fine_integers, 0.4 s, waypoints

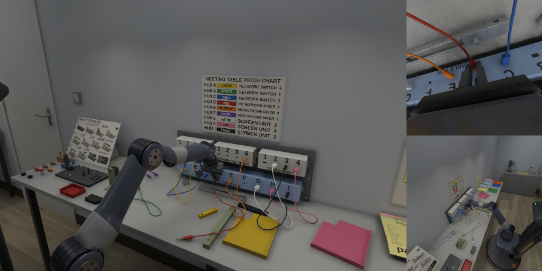R 754 -130 69, 52 -1 -86, 2 100 0, 12. Base. Camera -266 -575 640, 85 43 -29, 45 -89 -1
75421,-12972,6911,282,25982,-24,1246,0,0,0

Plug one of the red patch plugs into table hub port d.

77435,-12977,6931,283,25906,-33,0,-23,1,-1
